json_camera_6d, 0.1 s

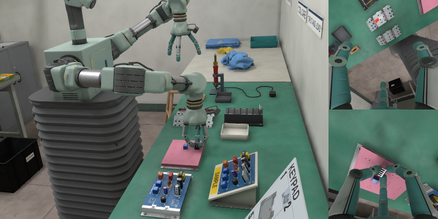R 125 129 1263, 8 93 37, -25 38 -89, 17, tips 0 -16 147, 15 8 147, -14 8 147. L 83 -254 1508, 8 93 37, -26 37 -89, 142, tips 0 82 147, 71 -41 147, -71 -41 147. Base. Camera 637, -8 -93 -37
{"right": {"position": [0.125, 0.129, 1.263], "rotation": [0.964, 0.020, -0.265, -0.252, 0.377, -0.891], "gripper": 0.017, "thumb": [0.000, -0.016, 0.147], "index": [0.015, 0.008, 0.147], "middle": [-0.014, 0.008, 0.147]}, "left": {"position": [0.083, -0.254, 1.508], "rotation": [0.962, 0.023, -0.272, -0.261, 0.374, -0.890], "gripper": 0.142, "thumb": [0.000, 0.082, 0.147], "index": [0.071, -0.041, 0.147], "middle": [-0.071, -0.041, 0.147]}, "base": [0.000, 0.000, 0.000]}

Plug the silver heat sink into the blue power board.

{"right": {"position": [0.124, 0.114, 1.258], "rotation": [0.964, 0.020, -0.265, -0.252, 0.377, -0.891], "gripper": 0.002, "thumb": [0.000, -0.013, 0.146], "index": [0.012, 0.007, 0.145], "middle": [-0.010, 0.006, 0.145]}, "left": {"position": [0.083, -0.255, 1.508], "rotation": [0.962, 0.024, -0.272, -0.261, 0.375, -0.889], "gripper": 0.142, "thumb": [0.000, 0.082, 0.147], "index": [0.071, -0.041, 0.147], "middle": [-0.071, -0.041, 0.147]}, "base": [0.000, 0.000, 0.000]}
